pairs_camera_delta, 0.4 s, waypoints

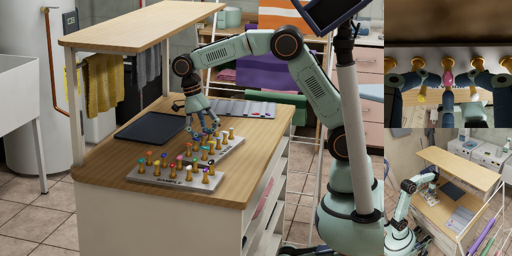R 48 25 1875, 29 94 19, 83 -34 43, 22, tips 0 -20 132, 17 10 133, -15 9 131. Base. Camera 1600, 0 -93 -36

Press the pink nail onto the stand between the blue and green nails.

position x=+0 y=-12 z=-5 rotation rx=+0.5 ry=-0.6 rz=+0.1 grip=+1 thumb thumb_x=+0 thumb_y=+0 thumb_z=+0 index index_x=+0 index_y=+1 index_z=+0 middle middle_x=-1 middle_y=+0 middle_z=+0 | base forward=-1 left=+0 turn_left=+0.0
